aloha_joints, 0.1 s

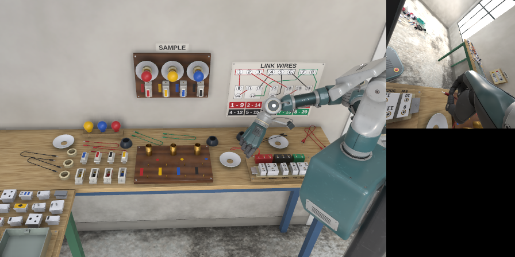R joints 83 55 -98 110 -62 50 101, 445 -70 973, 19 16 -97, -41 91 7, 0, tips 17 39 106, 19 52 108, 7 45 63, -10 43 56, -22 42 51. Torso joints 753. Base. Camera -174 768 1916, 59 -51 -63, -63 -77 3
[1.457, 0.966, -1.714, 1.918, -1.083, 0.881, 1.756, 0.00, 0.017, 0.039, 0.106, 0.019, 0.052, 0.108, 0.007, 0.045, 0.063, -0.010, 0.043, 0.056, -0.022, 0.042, 0.051, 0.753, 0.000, 0.000, 0.000]

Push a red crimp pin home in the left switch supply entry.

[1.430, 1.157, -1.732, 2.114, -1.295, 0.623, 1.800, 0.00, 0.022, 0.065, 0.085, 0.025, 0.027, 0.086, 0.007, 0.044, 0.063, -0.011, 0.042, 0.056, -0.022, 0.042, 0.051, 0.753, 0.000, 0.000, 0.000]
